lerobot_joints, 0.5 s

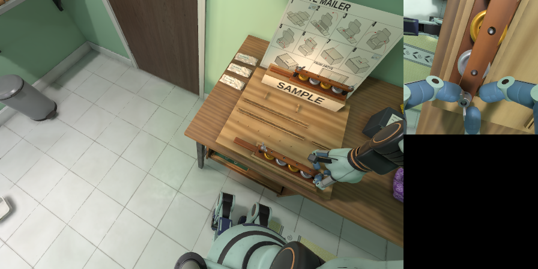R joints 22 -2 139 7 33 -5, 249 -107 76, -1 0 -100, 93 -38 -1, 21, tips 0 -19 133, 16 9 133, -15 11 132. Torso joints 169. Base. Camera 37 228 615, 39 12 -91, 29 -96 0
{"j1.pos": 21.9, "j2.pos": -2.0, "j3.pos": 139.5, "j4.pos": 6.9, "j5.pos": 32.9, "j6.pos": -5.1, "grip.pos": 15, "thumb_x.pos": 0.0, "thumb_y.pos": -19.3, "thumb_z.pos": 132.8, "index_x.pos": 16.1, "index_y.pos": 9.4, "index_z.pos": 132.9, "middle_x.pos": -14.7, "middle_y.pos": 10.6, "middle_z.pos": 132.3, "t1.pos": 168.8, "forward.pos": 0.0, "left.pos": 0.0, "turn_left.pos": 0.0}

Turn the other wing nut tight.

{"j1.pos": 22.8, "j2.pos": -1.6, "j3.pos": 139.0, "j4.pos": 7.9, "j5.pos": 33.1, "j6.pos": 21.7, "grip.pos": 15, "thumb_x.pos": 0.0, "thumb_y.pos": -16.9, "thumb_z.pos": 131.8, "index_x.pos": 15.9, "index_y.pos": 9.4, "index_z.pos": 132.9, "middle_x.pos": -19.3, "middle_y.pos": 6.5, "middle_z.pos": 133.3, "t1.pos": 168.8, "forward.pos": 0.0, "left.pos": 0.0, "turn_left.pos": 0.0}
